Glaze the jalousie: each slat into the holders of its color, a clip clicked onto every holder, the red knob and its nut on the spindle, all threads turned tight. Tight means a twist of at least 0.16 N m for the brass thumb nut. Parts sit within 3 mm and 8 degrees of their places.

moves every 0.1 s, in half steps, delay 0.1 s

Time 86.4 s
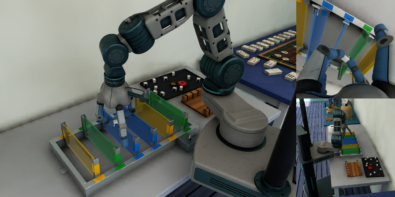C532 R475635425497600509408501461011t500485654i597500656m500515655r402500656e536540447

R462506407501474503500
R460514413501476503500
R465520421502478501500
R478524448500482500500
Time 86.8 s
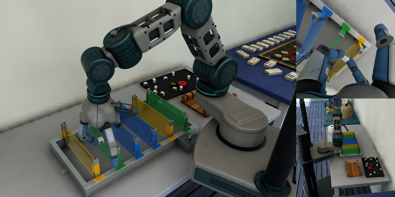C532 R466637405494599509417500444011t500485655i597500656m500515655r403500656e526545435

R490526475499488502500
R497518493499494502500
hold
hold
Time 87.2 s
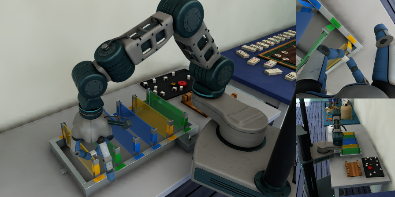C532 R463642398493599509423500436011t500485655i597500656m500515655r403500656e521548430

hold
hold
hold
R501500498
R504504498
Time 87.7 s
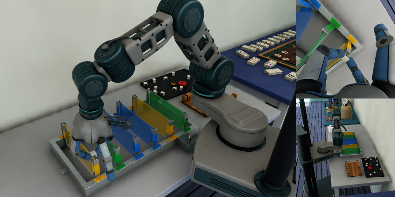C532 R463642398493599509423500436011t500485655i597500656m500515655r403500656e521548430

R505508496
R504508498
R500508500
R500510500
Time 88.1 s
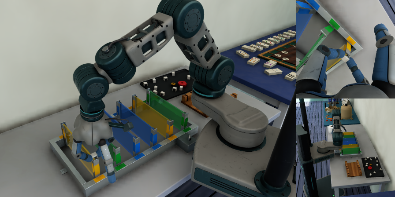C532 R463643397493599509423500436011t500485655i597500656m500515655r403500656e521548429

R500510500
R500510500
R500510500
R500510500
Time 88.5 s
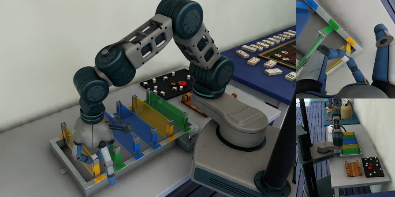C532 R463645397493599509423500436011t500485655i597500656m500515655r403500656e521549429

R500510500
R500512500
R500514500500500500500
hold
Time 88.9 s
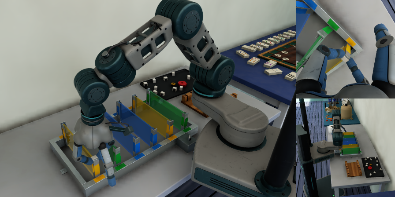C532 R463646397493599509423500436011t500485655i597500656m500514655r403500656e520549429

R500500500
hold
hold
hold
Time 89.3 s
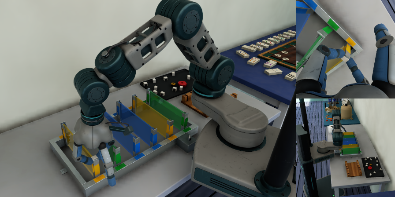C532 R463646397493599509423500436011t500484655i597500656m500514655r403500656e521549429

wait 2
Rt500517491m500473482
R501502503500502500500t500504498m500493496
Rt500498500m500502500
R501498503t500496500m500503500
R500478500t500496500m500503500
